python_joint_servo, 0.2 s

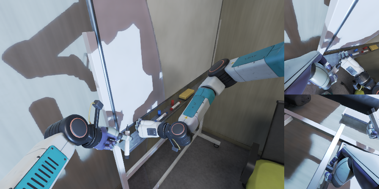R joints 61 35 -113 107 -31 -74 36, 523 -98 978, 82 -48 -31, 50 86 0, 10, tips 15 27 122, 15 68 123, 6 36 87, -8 32 78, -19 32 70. L joints 52 49 -66 104 90 -54 60, 447 49 1059, -49 -69 -53, -83 18 53, 0, tips 16 -37 122, 16 -59 122, 7 -33 70, -8 -28 64, -17 -31 57. Torso joints 570. Camera 149 247 1419, 63 -62 -47, -72 -69 -7
right.servo_j([1.068, 0.611, -1.974, 1.865, -0.546, -1.286, 0.627])
right.gripper.move(0.010)
right.move_thumb(0.015, 0.027, 0.122)
right.move_index(0.015, 0.068, 0.123)
right.move_middle(0.006, 0.036, 0.087)
right.move_ring(-0.008, 0.032, 0.078)
right.move_little(-0.019, 0.032, 0.070)
left.servo_j([0.910, 0.850, -1.159, 1.808, 1.570, -0.946, 1.043])
left.gripper.move(0.000)
left.move_thumb(0.016, -0.037, 0.122)
left.move_index(0.016, -0.059, 0.122)
left.move_middle(0.007, -0.033, 0.070)
left.move_ring(-0.008, -0.028, 0.064)
left.move_little(-0.017, -0.031, 0.057)
torso.move(0.570)

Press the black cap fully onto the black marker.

right.servo_j([1.067, 0.613, -1.975, 1.866, -0.549, -1.285, 0.628])
right.gripper.move(0.011)
right.move_thumb(0.015, 0.027, 0.123)
right.move_ring(-0.008, 0.032, 0.077)
right.move_little(-0.018, 0.032, 0.070)
left.move_thumb(0.019, -0.053, 0.115)
left.move_index(0.018, -0.045, 0.117)
left.move_ring(-0.008, -0.028, 0.063)
left.move_little(-0.017, -0.031, 0.058)
